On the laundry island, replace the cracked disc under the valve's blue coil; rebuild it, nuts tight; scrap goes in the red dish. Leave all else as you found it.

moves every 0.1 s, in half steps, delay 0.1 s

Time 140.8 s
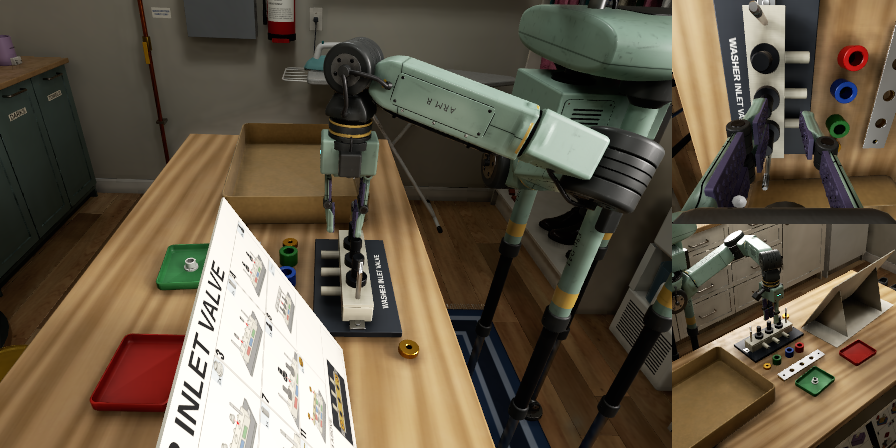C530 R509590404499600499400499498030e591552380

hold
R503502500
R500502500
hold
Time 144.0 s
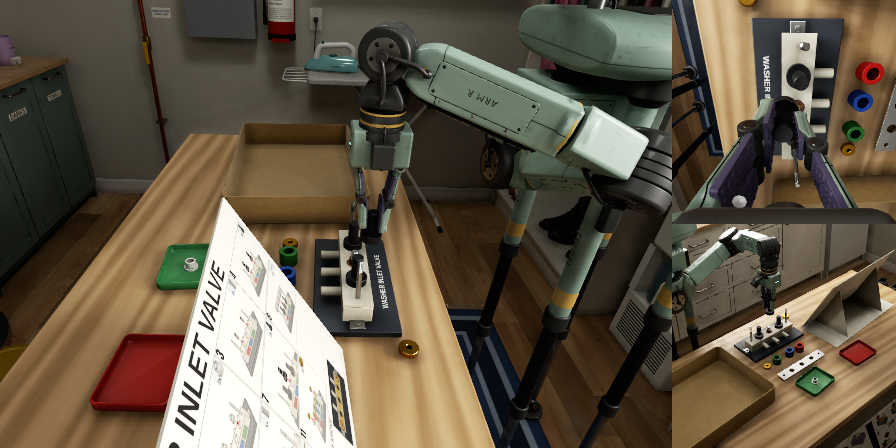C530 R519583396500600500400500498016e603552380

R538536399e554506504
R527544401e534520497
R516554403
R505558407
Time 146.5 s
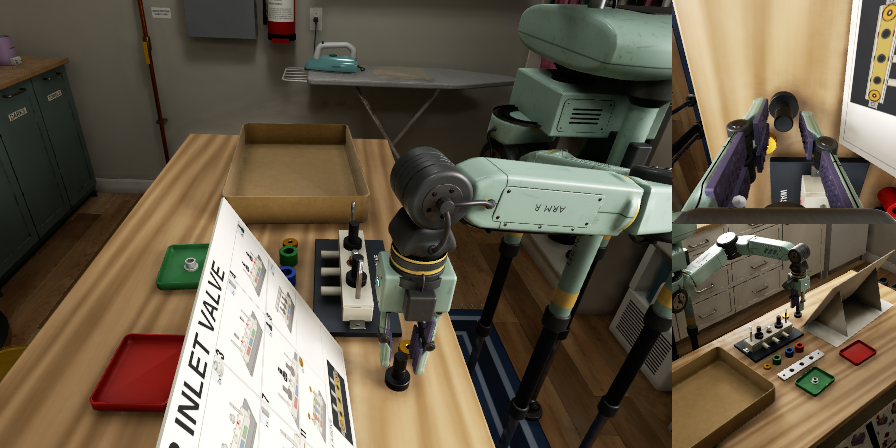C530 R526609352500600500400500498030e611561377

R510458561
R509458583
R502462593
R493466599
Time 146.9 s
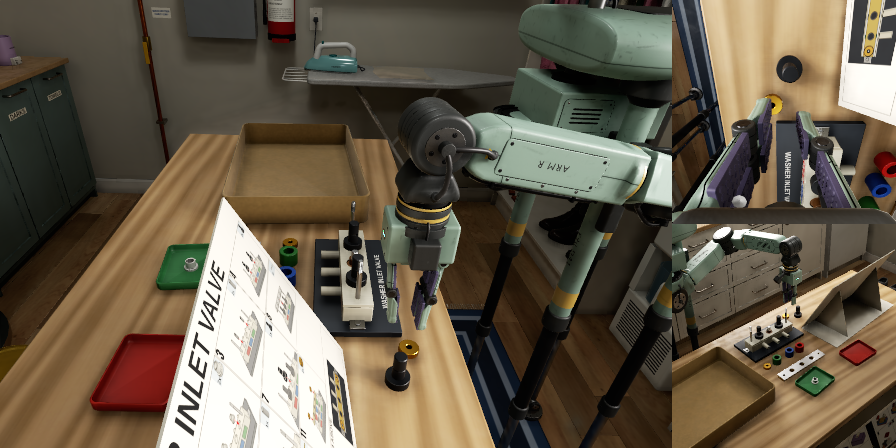C530 R528598361500600499400500498024e615556380

R483472599
R473478599
R463486596e454494496
R453496592e440506491
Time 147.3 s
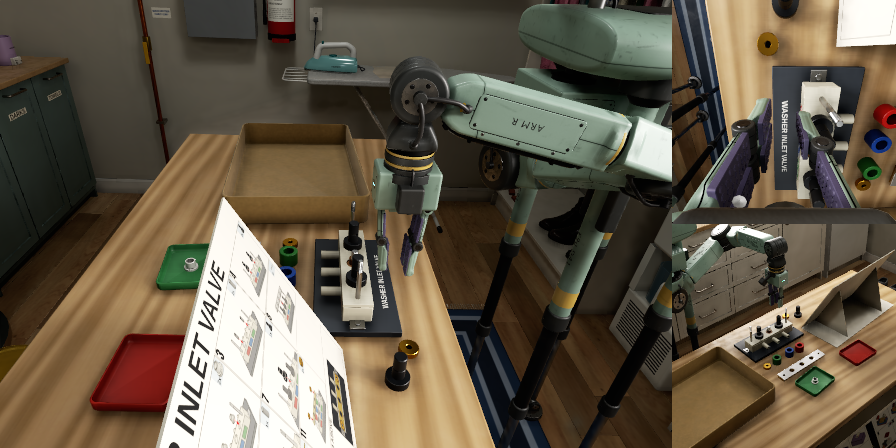C530 R525591384500600499400500497024e613550382

R449512581
R453524565
R465532542
R482534519
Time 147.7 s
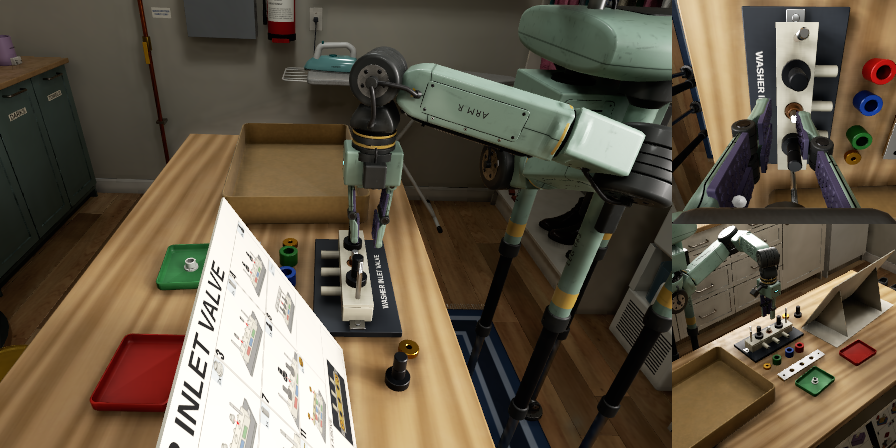C530 R515592401501600499400501498024e600550380

R493524507
hold
hold
hold
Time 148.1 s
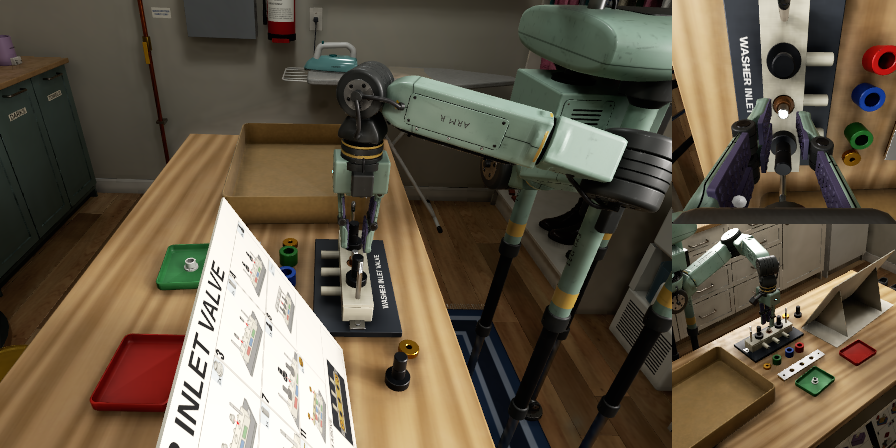C530 R512597404500600500400500498024e598552380

hold
R500514500
R500528500
R501532498
R500524500
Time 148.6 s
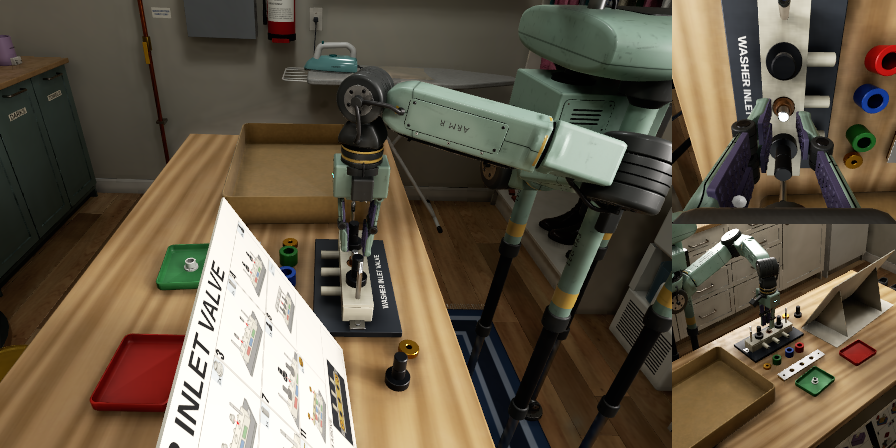C530 R512600404500600500400500498024e598553379

R500512500
hold
hold
R500500500500500500483
hold
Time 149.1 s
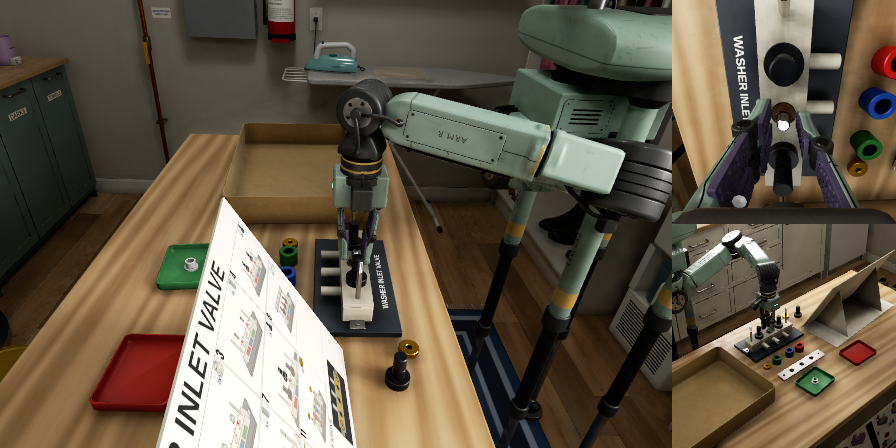C530 R512603404500600500400500498024e598555379

hold
hold
hold
hold
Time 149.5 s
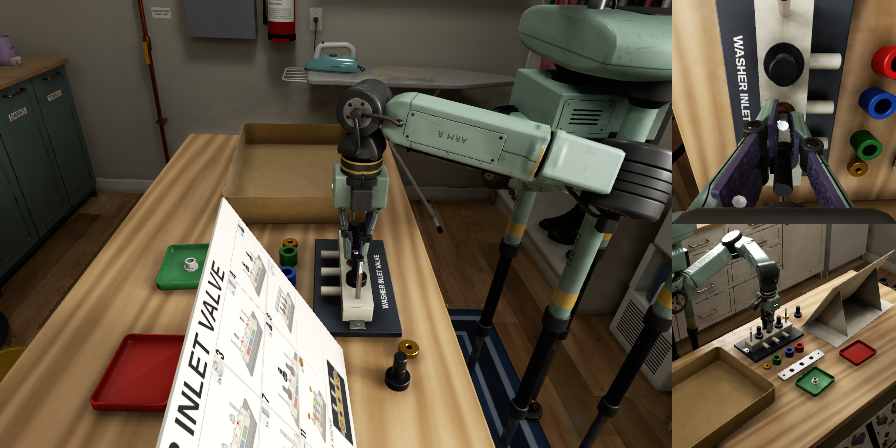C530 R512603404500600500400500498010e598555379

hold
R500500500500500500497
R500500500500500500497
hold
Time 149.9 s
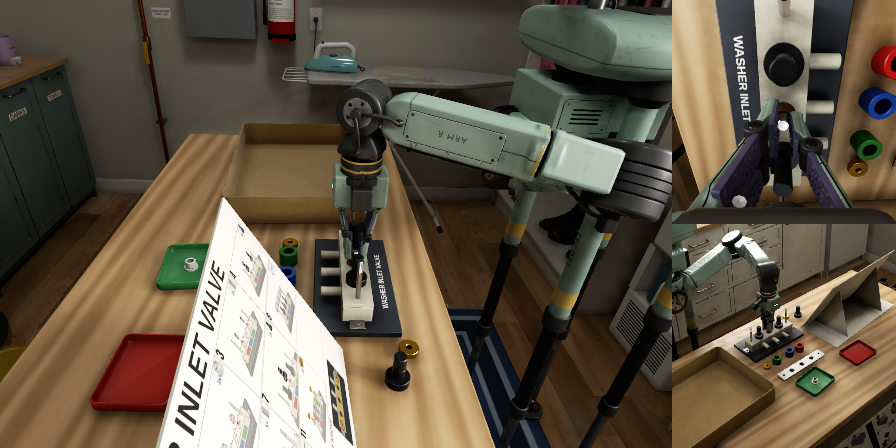C530 R512603404500600500400500498009e598555379

hold
hold
hold
R500480500
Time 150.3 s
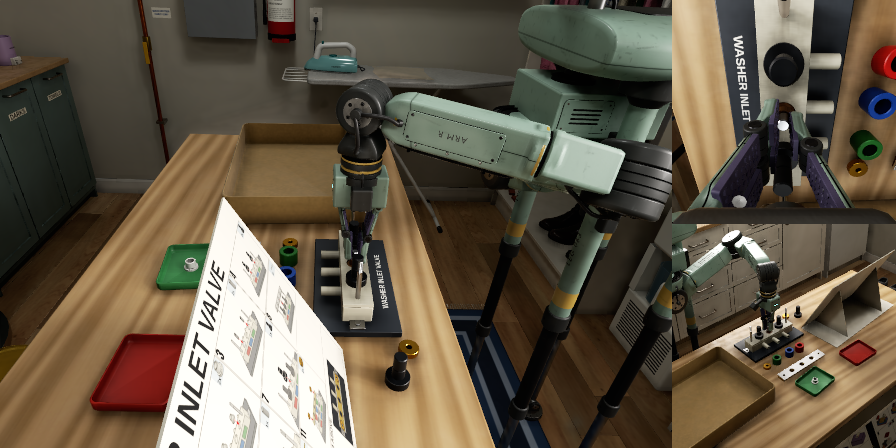C530 R512603404500600500400500498009e598555379

R501458498
R510440490
R519432477
R533440450
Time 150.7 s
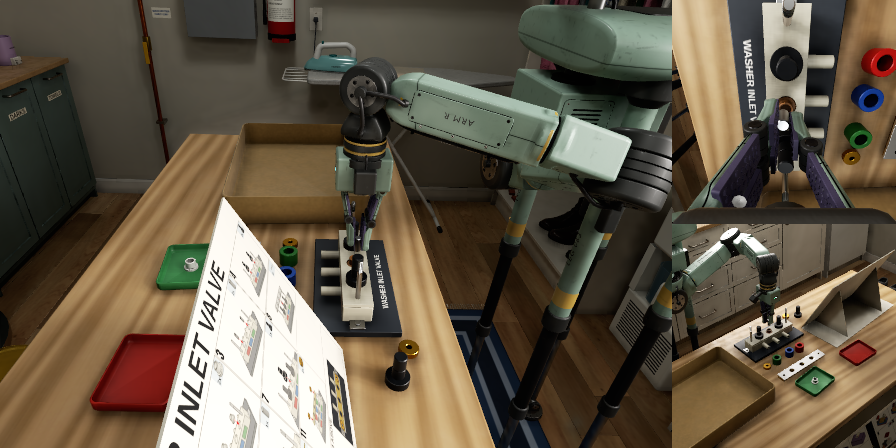C530 R514594402500600500400500498009e598552380

R546454425
R551474409
R548490399e550512499
R539508395e538516498
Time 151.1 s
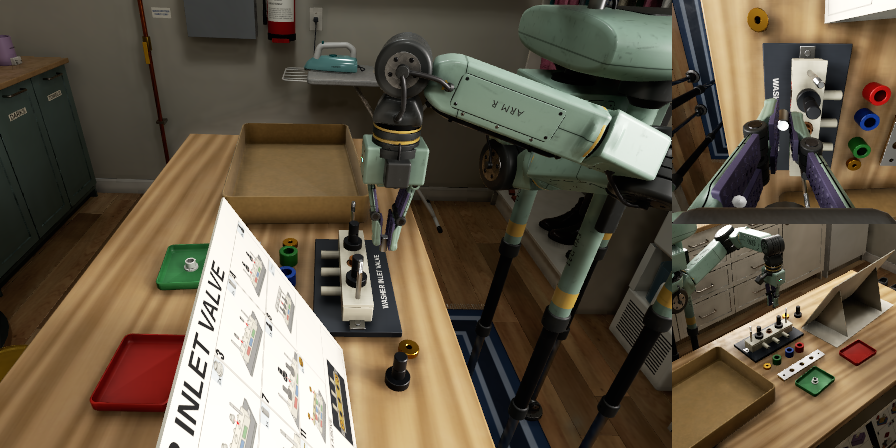C530 R523585386500600500400500498009e608552380

R533518393
R523528393
R514538394e509502501
R508548397
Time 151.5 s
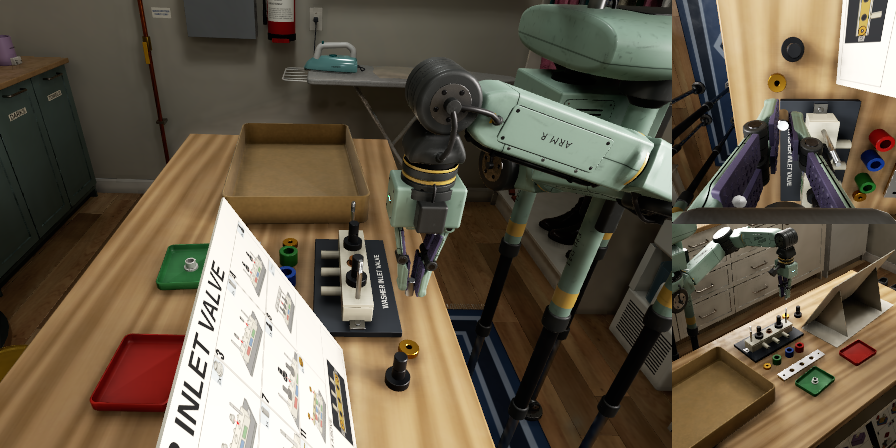C530 R529590364500600501400500498009e614556379

R502554401
R494570412
R490580424
R491574451
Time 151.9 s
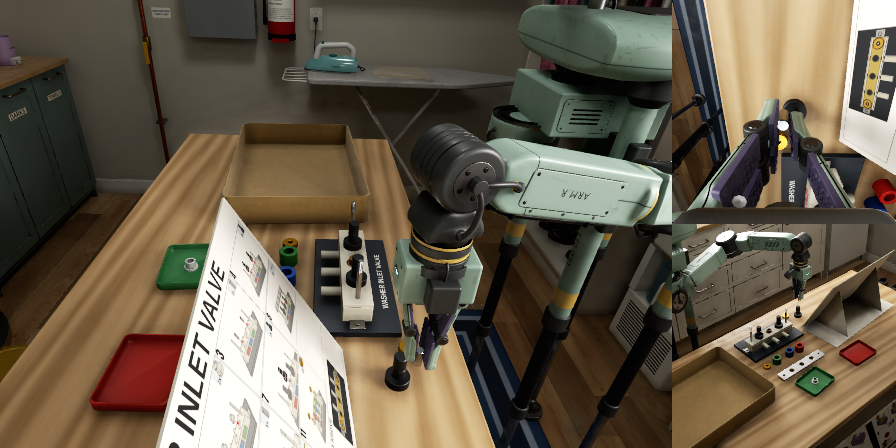C530 R530602344500600501400500498009e612560378

R493564475
R495548489
R497534498
R497516500
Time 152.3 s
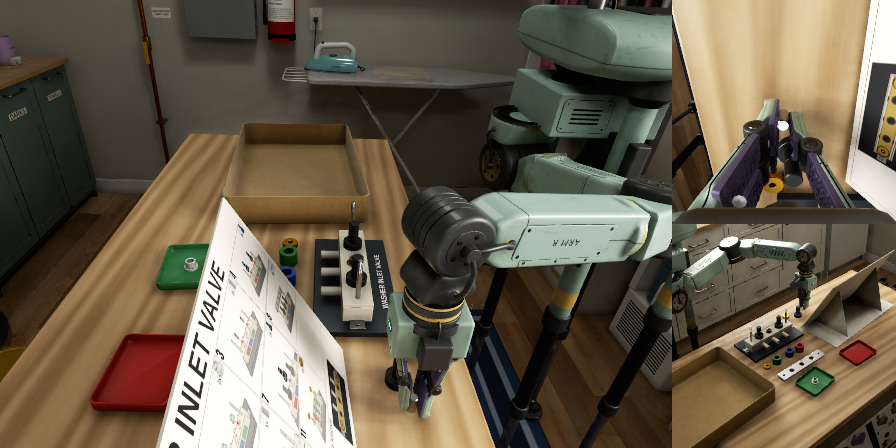C530 R529614339500600500400500498009e610567376

hold
R500502500
hold
R500502500500500500515
hold
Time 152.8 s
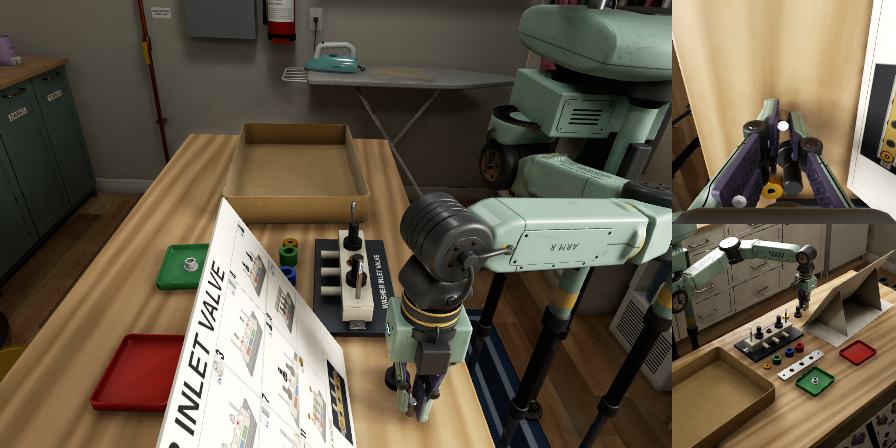C530 R529616339500600500400500498009e610568376

hold
hold
hold
hold
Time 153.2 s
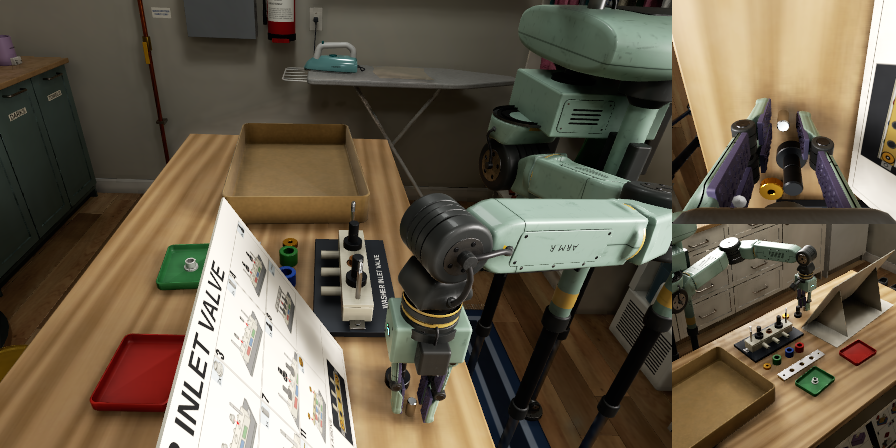C530 R529616339500600500400500498024e610568376

R500496500
R500482500
R500462503500500500505
R504442518
R508432537
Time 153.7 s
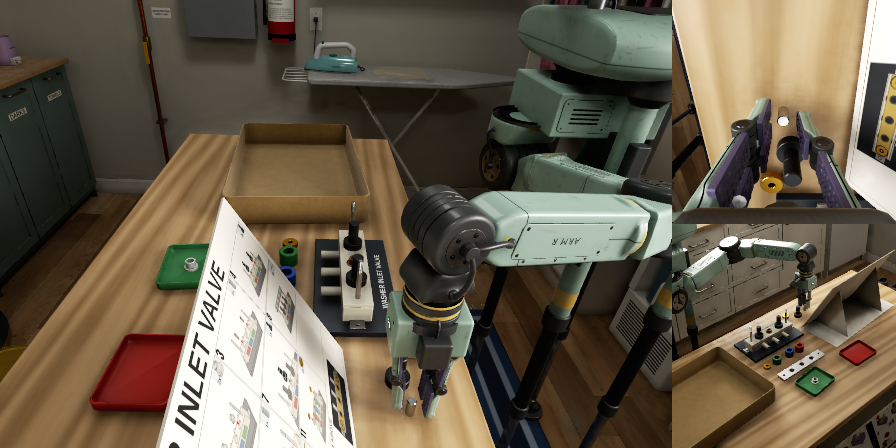C530 R529612339500600500400500498026e610566376

R507434562e521458515
R506438581
R501446594
R498456599
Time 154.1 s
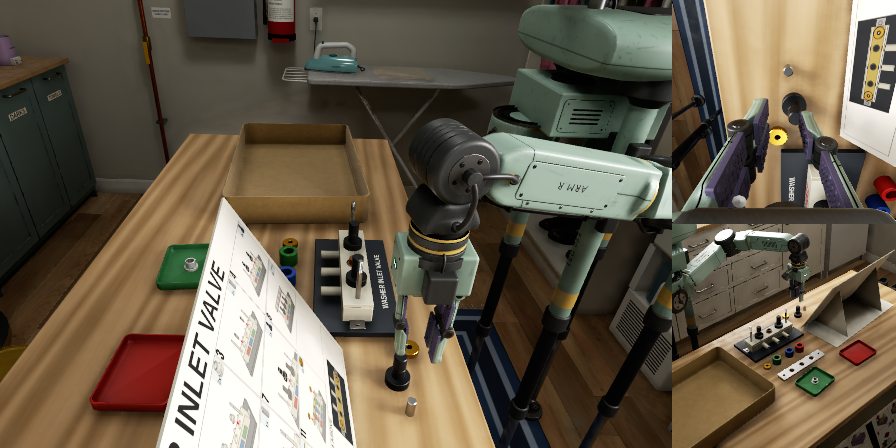C530 R530598351500600499400500498029e614558379

R489464605
R480470606
R470478607
R464488605
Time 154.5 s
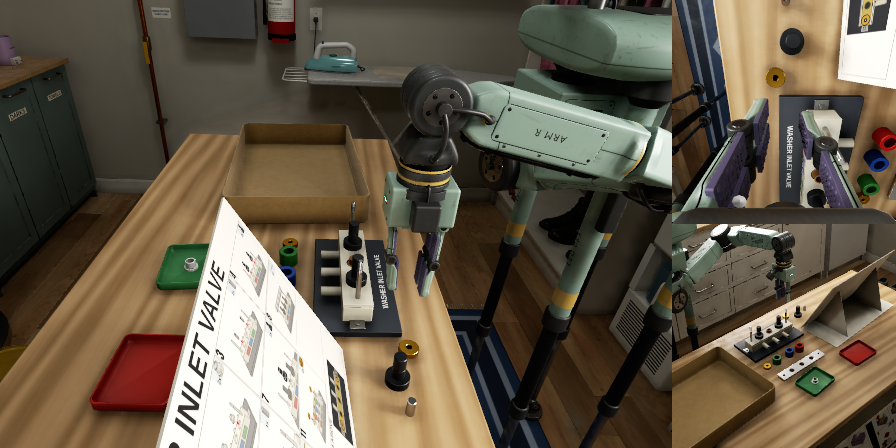C530 R528590373500600499400500498029e615552381

R458500603e456494496
R453512597e444510489
R449530584e441518487
R455546566e448516490
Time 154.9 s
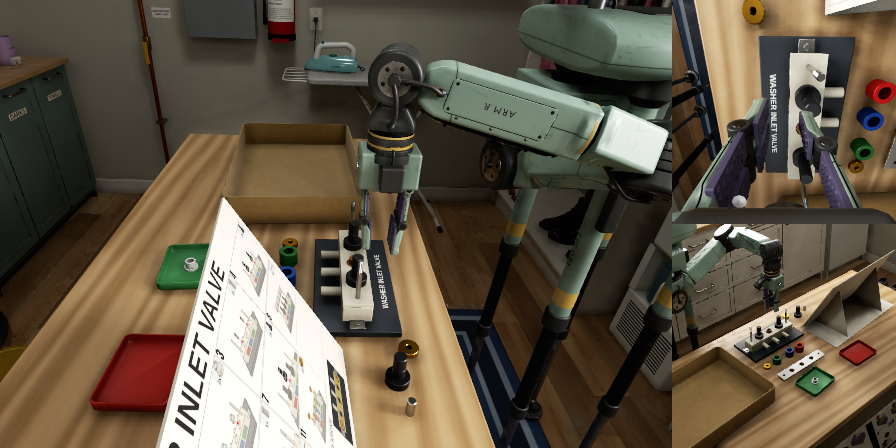C530 R521589392500600499400500498029e606550381

R470552542e469516492
R486546519
R494528505
R499510502
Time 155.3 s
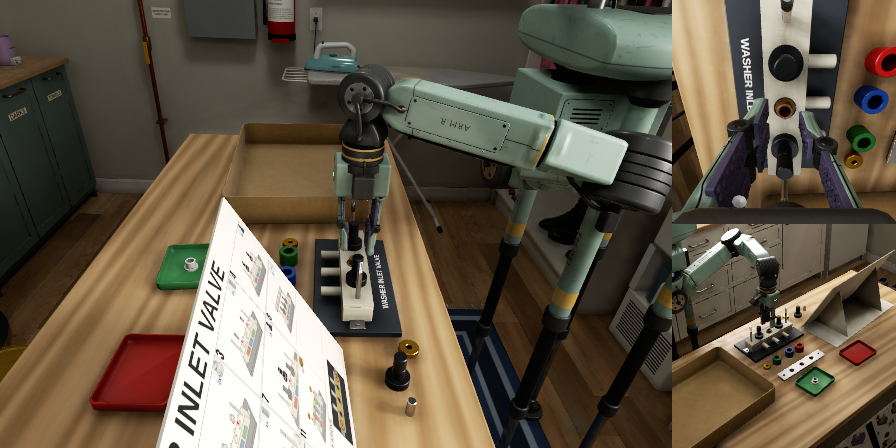C530 R513599404501600499400501498029e598553379

hold
hold
hold
hold
R500510500
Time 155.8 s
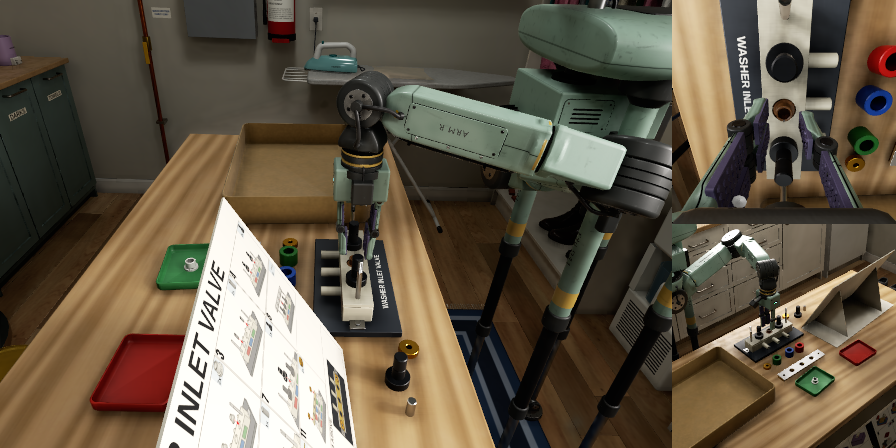C530 R512601404500600500400500498029e598554379

R500522500
R498526499
R498522499
R500514500
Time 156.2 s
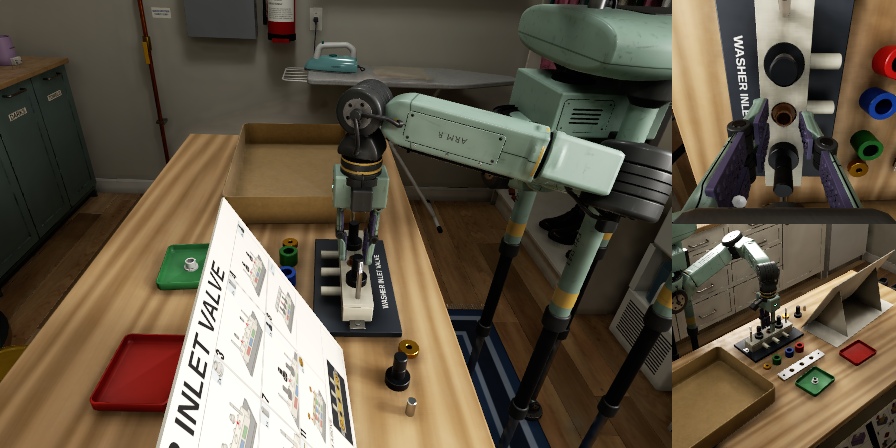C530 R512604404500600500400500498029e598556378

hold
hold
R500500500502500501480
hold
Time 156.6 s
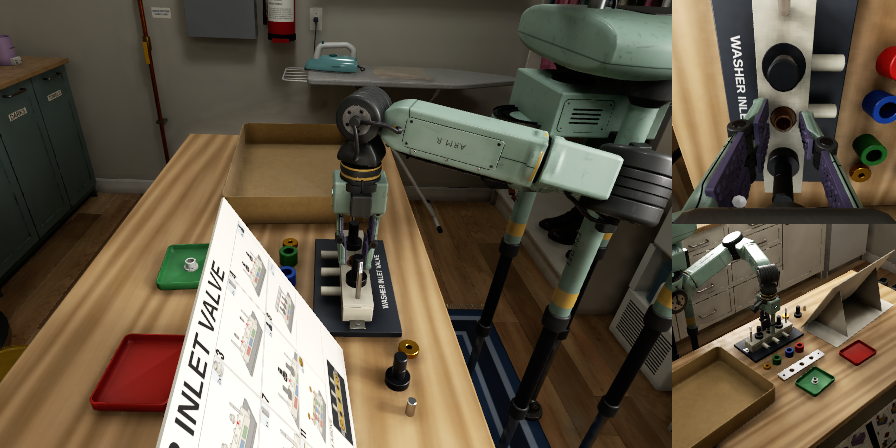C530 R512606404500600500400500498029e598556378

hold
hold
hold
hold
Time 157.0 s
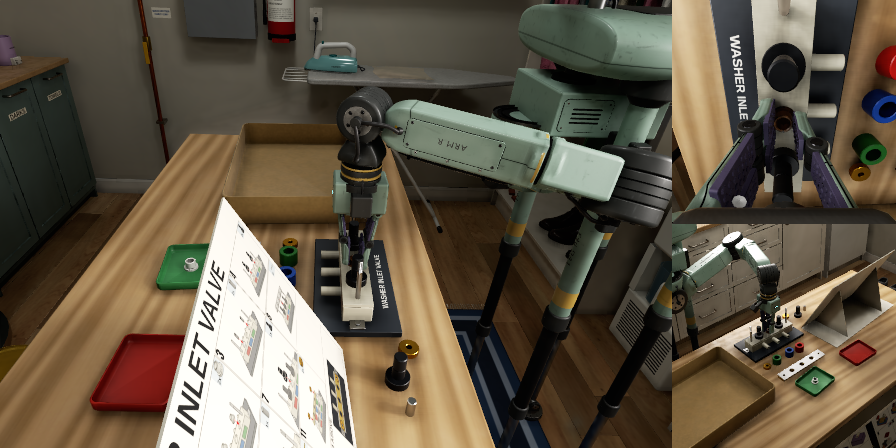C530 R512606404500600501400500498016e598557378

hold
hold
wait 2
R500486500
R497472500498502499500
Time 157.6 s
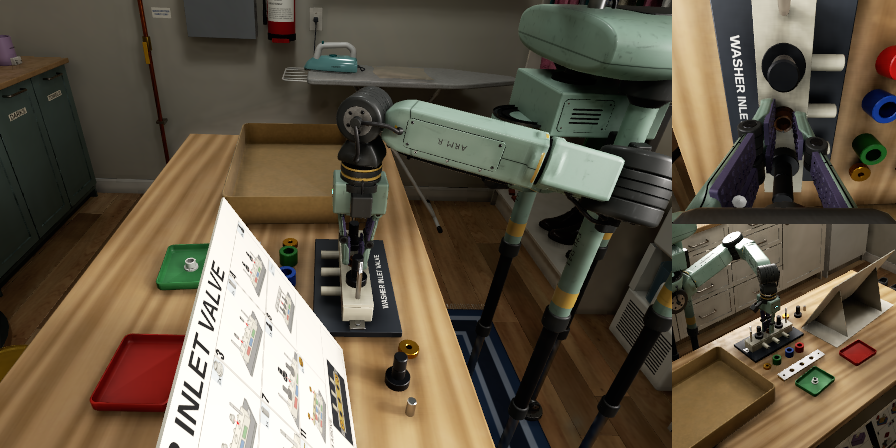C530 R512606404500600500400500498016e598557378

R478470499496504499500
R455478495493508500500
R429488486490512500500
R410496477487514501500
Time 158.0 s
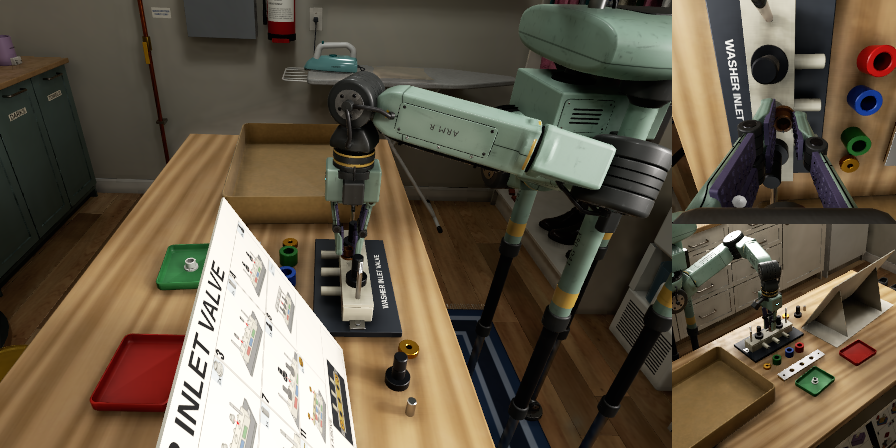C530 R508600403500600498400500501016e593554379

R402502469486514502500
R401506463485514504500
R407510455484514506500
R406510449484516506500
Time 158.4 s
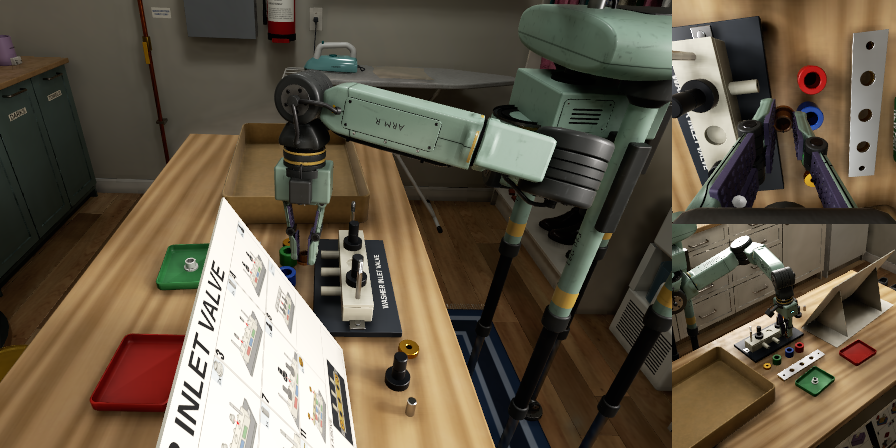C530 R488600397500599489401501511016e575553382

R408512443484516506500
R413512440484516506500
R416514435484514506500
R417514433484514506500
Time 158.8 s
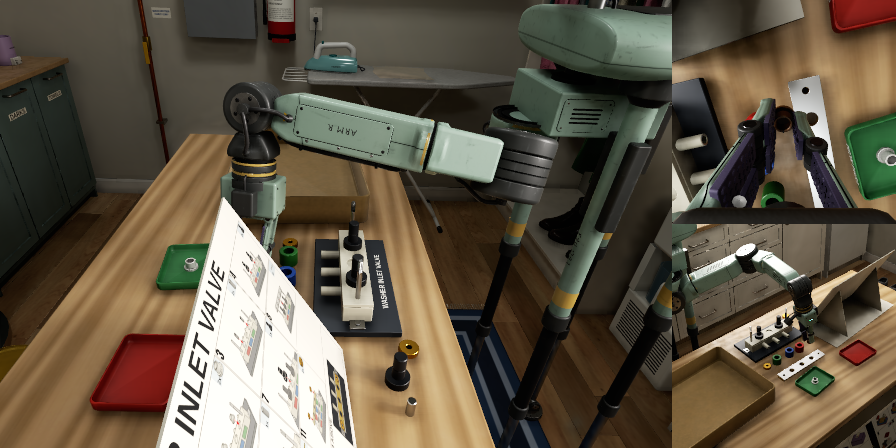C530 R471602387496598480402500520016e561555387

R418514429484516506500
R421512428485516507500
R424512431485516507500
R427510433485516507500
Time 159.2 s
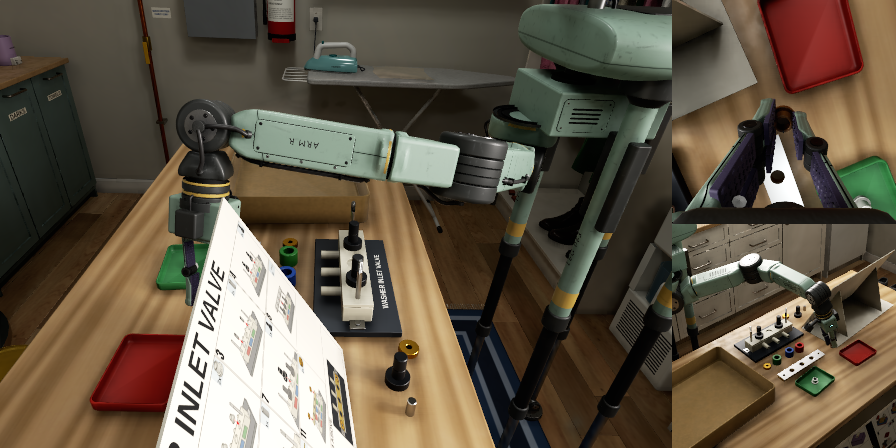C530 R452605371491595471405501532016e548559393

R440508447485514507500
R455506463488510506500
R477502481
hold
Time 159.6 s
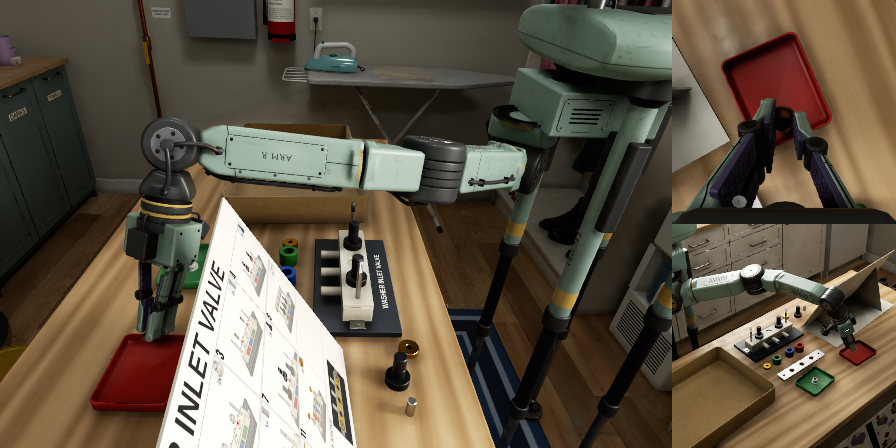C530 R440607360484592464409501541016e537563401

R500500497
hold
R501502498
R506508502
